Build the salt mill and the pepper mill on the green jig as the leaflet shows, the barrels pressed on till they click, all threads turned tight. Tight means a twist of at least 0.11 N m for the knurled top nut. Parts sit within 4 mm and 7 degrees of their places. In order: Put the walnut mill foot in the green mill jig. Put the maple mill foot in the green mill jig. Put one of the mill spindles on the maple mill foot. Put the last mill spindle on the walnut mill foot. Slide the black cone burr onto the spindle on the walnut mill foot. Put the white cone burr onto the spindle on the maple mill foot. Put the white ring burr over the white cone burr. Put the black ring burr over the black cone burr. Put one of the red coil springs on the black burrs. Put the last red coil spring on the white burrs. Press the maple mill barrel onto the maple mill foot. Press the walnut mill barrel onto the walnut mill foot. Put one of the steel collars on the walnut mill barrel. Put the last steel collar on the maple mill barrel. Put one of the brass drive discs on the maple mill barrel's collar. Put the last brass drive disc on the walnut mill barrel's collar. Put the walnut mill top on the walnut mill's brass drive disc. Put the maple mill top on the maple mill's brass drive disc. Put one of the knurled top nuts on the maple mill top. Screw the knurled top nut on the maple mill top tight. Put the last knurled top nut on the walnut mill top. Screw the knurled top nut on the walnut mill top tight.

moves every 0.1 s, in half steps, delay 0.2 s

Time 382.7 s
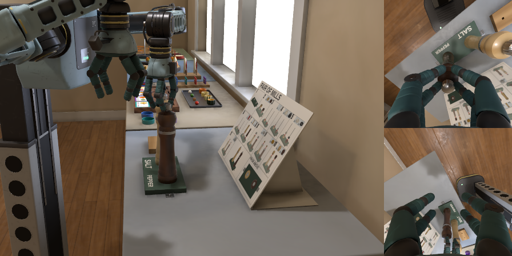C518 R461549468500600500405500532048t518468631i519532631m481532631r481468631e397524437 L479572530500600500545500589007t519512630i519489629m481482631r481517631e483519607

Li500507497
Lt500502501i500497501m500511496r500490496
Lt500506503i500492504m500504499r500496499
Lt500506502i500492503
Lt500502501i500497501m500508498r500492498
Lt500495497i500507496m500515494r500485494
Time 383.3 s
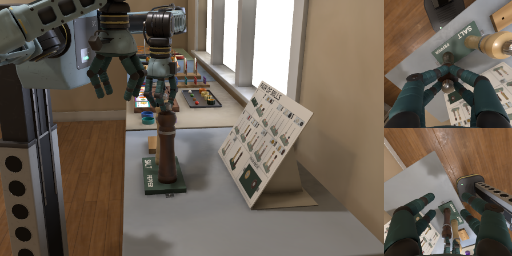C518 R460549468500600500405500532048t518468631i519533631m481532631r481468631e397524437 L479572530500600500545500589004t519511629i519491628m481482631r481518631e483519607

Lt500491496i500513494m500520492r500480492
hold
Li500506497
Lt500502501i500497501m500510496r500490496
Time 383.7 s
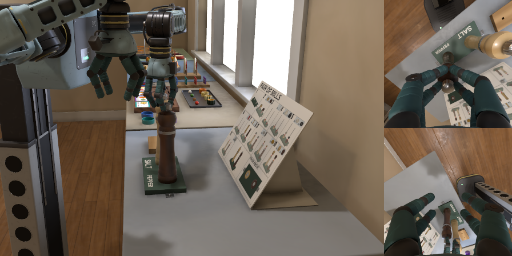C518 R461549467500600500405500532048t518468631i519532631m481532631r481468631e397524437 L479572530500600500545500589000t519508627i519496626m481483631r481517631e483519607

L499498504501512498500t500506503i500491504m500504499r500496499
L502498507501536498500
L504498512500570500500t500502501i500497502m500508498r500492498
L510498514500606500500t500495498i500508497m500515494r500485494
L516498516500632500500t500491496i500514494m500520492r500480492
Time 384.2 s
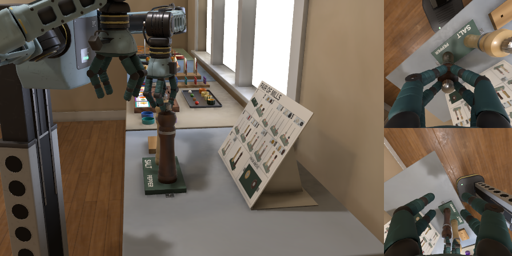C518 R460549468500600500405500532048t518468631i519532631m481532631r481468631e397524437 L479572530500600500551500586007t519513630i519490629m481482631r481518631e483519607

L519498513500646500500i500511494
L520498509500652500500t500496498m500519492r500481492
L522498503500654500500t500502501i500497501m500510496r500490496
L522498499500654500500t500506502i500491503m500504498r500496498
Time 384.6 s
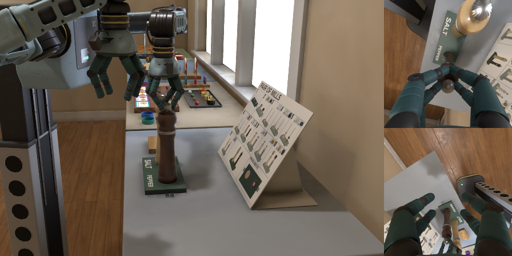C518 R461549468500600500405500532048t518468631i519532631m481532631r481468631e397524437 L481572532500600500593500537000t519508628i519496627m481483631r481517631e483519609

L519498494500656500500i500492503
L517498489500656500500t500502500i500497501m500508497r500492497
L514498484498656499500t500495498i500507497m500515494r500485494
L510498482498654499500t500491497i500513494m500520492r500480492
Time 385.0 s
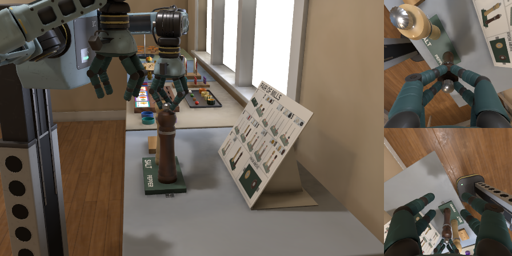C518 R461549468500600500405500532048t518468631i519532631m481532631r481468631e397524437 L485572532499600501589501453006t519512629i519490629m481482631r481518631e483520608

L505498480498654499500
L501498479498654499500i500507497
L494498479498656499500t500502501i500497502m500510497r500490497
L490498480498656499500t500506502i500492503m500504499r500496499
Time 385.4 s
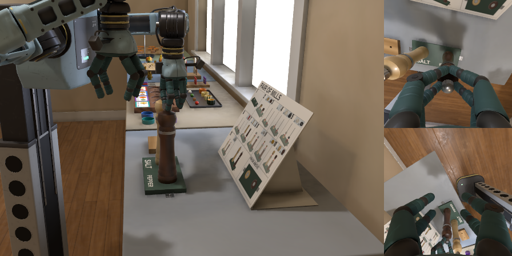C518 R461549467500600500405500532048t518468631i519532631m481532631r481468631e397524437 L488572528500600501511501401000t519508628i519495626m481483631r481517630e482521604

L485498482500656500500t500506502
L482498485500654500500t500502501i500497501m500508498r500492498
L478498490500654500500t500495498i500507497m500515494r500485494
L475498493500654500500t500491496i500513494m500520491r500480491
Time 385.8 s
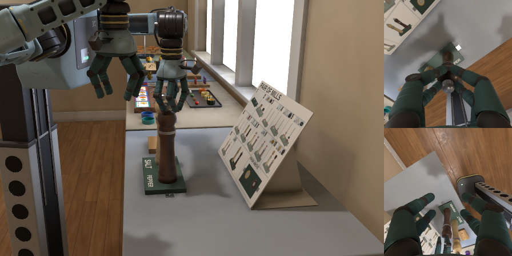C518 R460549467500600500405500532048t518468631i519532631m481532631r481468631e397524437 L487572525500600500439500421006t519512629i519490629m481482631r481518631e481521601

L473498499500656500500i500511495m500520492r500481492
L473498504499656502500t500496498r500481492
L475498511499654502500t500502501i500497501m500510496r500490496
L476498515499654502500t500506503i500492504m500504499r500496499
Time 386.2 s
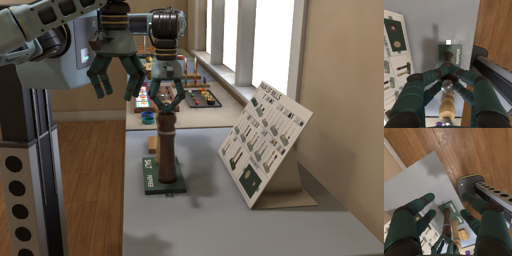C518 R461549467500600500405500532048t518468631i519532631m481532631r481468631e397524437 L483572523501600500400501506000t519508627i519496626m481483631r481517631e481521600

L481498519500654500500i500492503
L485498520500642500500t500502501i500497502m500508498r500492498
L489498520502620501500t500495497i500507496m500515494r500485494
L493500514502584501500t500491496i500513494m500520492r500480492
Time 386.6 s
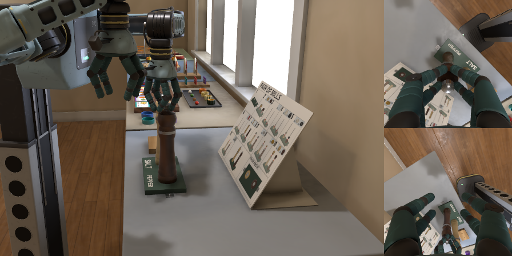C518 R460549468500600500405500532048t518468631i519532631m481532631r481468631e397524437 L480572525500600500431500573006t519512630i519490629m481482631r481518631e481521602

L497498509500548500500
L498498506500522500500t500496499i500507497m500519492
Lt500502501i500497501m500510496r500490496
Lt500506503i500492504m500504499r500496499
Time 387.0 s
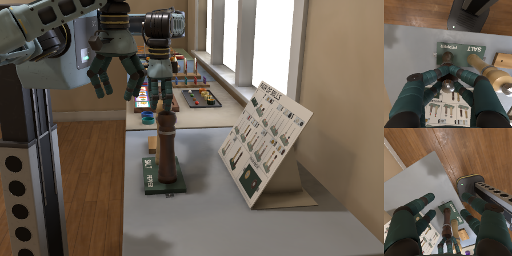C518 R461549467500600500405500532048t518468631i519532631m481532631r481468631e397524437 L478572527500600500481500598000t519508628i519496626m481483631r481517631e482522604

Lt500506502i500492503
hold
Lt500504500i500494501m500502499r500498499
Lt500507501i500491502m500498500r500502500
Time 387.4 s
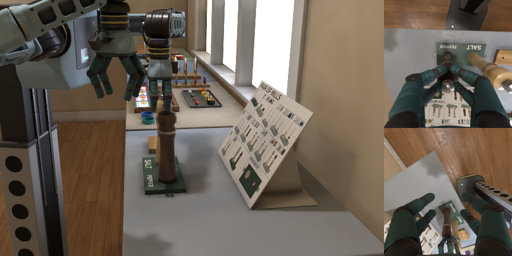C518 R460549467500600500405500532048t518468631i519532631m481532631r481468631e397524437 L478572527500600500483500599008t519513630i519489629m481482631r481518631e482522604

Lt500509501i500489502m500494500r500506500
Li500491501m500494500r500506500
Lt500504500
Lt500502500m500498500r500502500
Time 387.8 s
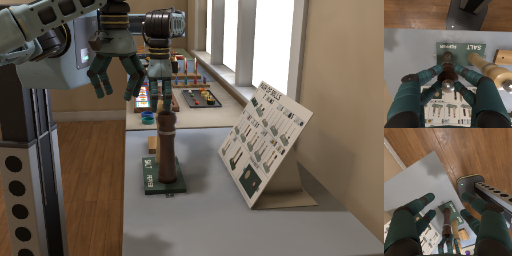C518 R460549468500600500405500532048t518468631i519532631m481532631r481468631e397524437 L478572527500600500483500599022t519520631i519481631m481480631r481520631e482522604

hold
L497500501500496500500
L498500499500476500500
L500498494500448500500
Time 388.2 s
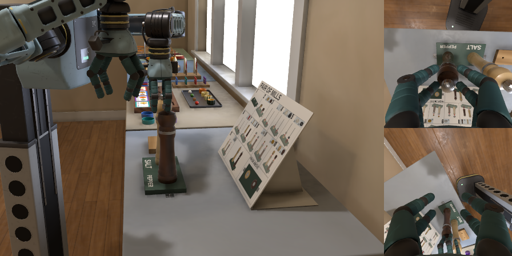C518 R460549468500600500405500532048t518468631i519532631m481532631r481468631e397524437 L478572527500600500483500599032t519524631i519476631m481476631r481524631e482522604

L504498489500410500500
L509498486501380498500
L511498487501360498500e494504485
L517498489499350497500
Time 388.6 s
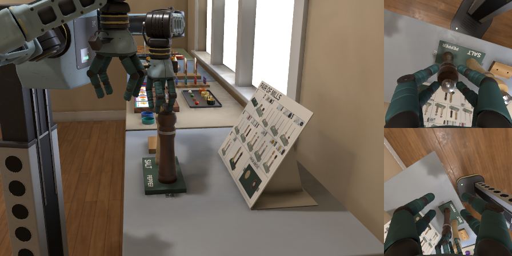C518 R460549468500600500405500532048t518468631i519532631m481532631r481468631e397524437 L479572526500600500452499588032t519524631i519476631m481476631r481524631e482521602

L520498492498346499500
L520498496498346499500
L521498501498346499500
L521500507501346498500
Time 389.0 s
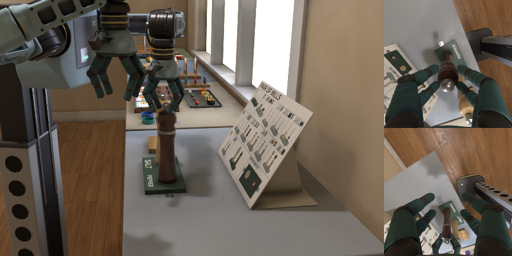C518 R460549468500600500405500532048t518468631i519532631m481532631r481468631e397523437 L482572523500600500401500513032t519524631i519476631m481476631r481524631e481522600

L521500512501346498500
L518498517501346498500
L514498520499346497500
L511498525498346499500
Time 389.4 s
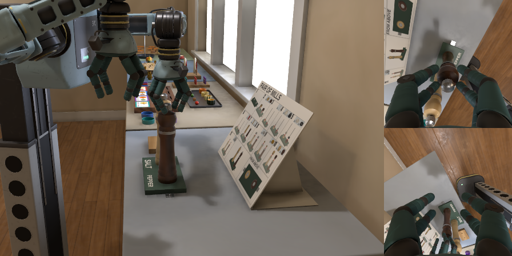C518 R460549467500600500405500532048t518468631i519532631m481532631r481468631e397523437 L486572524500600501419500441032t519524631i519476631m481476631r481524631e481521600

L505498527498344499500
L499498527500344500500
L493500525500346500500
L490500524500346500500
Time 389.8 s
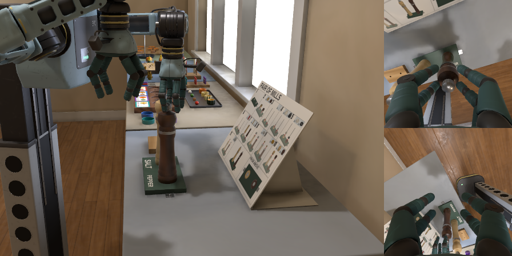C518 R461549468500600500405500532048t518468631i519532631m481532631r481468631e397523437 L488572528500600500492500400032t519524631i519476631m481476631r481524631e482521604

L486500523500346500500
L481498519500344500500
L478498516500344500500
L475498511500346500500
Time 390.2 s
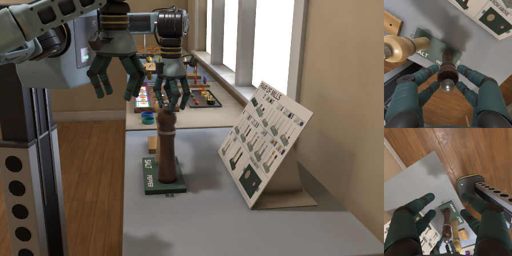C518 R460549467500600500405500532048t518468631i519532631m481532631r481468631e397523437 L486572531501600500578499438032t519524631i519476631m481476631r481524631e483520608

L475500506500346500500
L474500502500346500500
L474500495500344500500
L478498490499348502500e497506484
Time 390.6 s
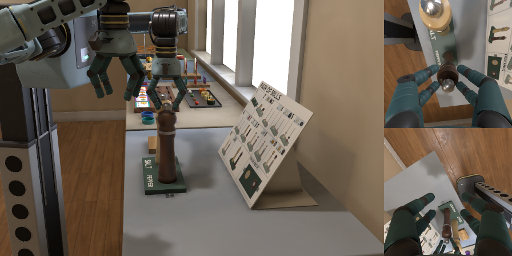C518 R460549468500600500405500532048t518468631i519532631m481532631r481468631e397523437 L482572532501600500598499519032t519524631i519476631m481476631r481524631e483520609

L482498490499368502500e497506484
L486498491500396500500
L493498496500434500500
hold
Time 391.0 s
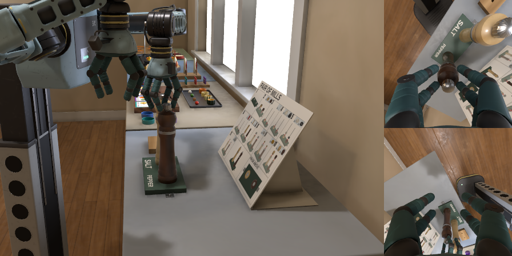C518 R460549467500600500405500532048t518468631i519532631m481532631r481468631e397523437 L479572531500600500563500578032t519524631i519476631m481476631r481524631e483520607

L497500501
hold
hold
hold
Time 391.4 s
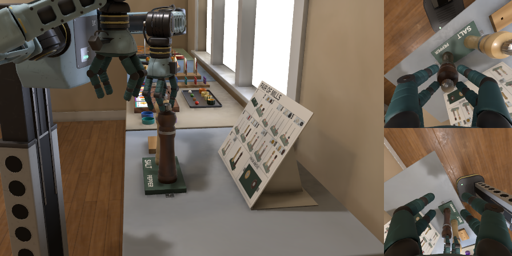C518 R460549468500600500405500532048t518468631i519532631m481532631r481468631e397523437 L479572530500600501545500589032t519524631i519476631m481476631r481524631e483520606

L497498503
L495498502
L492498504
L492498506498500499500
L492500506
L494500506
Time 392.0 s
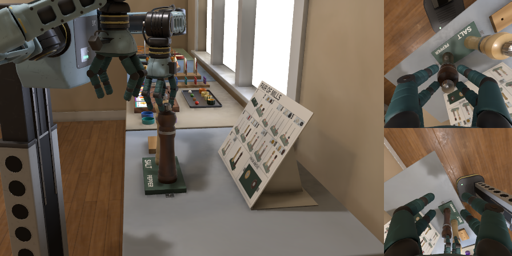C518 R460549468500600500405500532048t518468631i519532631m481532631r481468631e397523437 L478572530500600500545500589032t519524631i519476631m481476631r481524631e483520606

L494500504
hold
hold
hold
L499498502
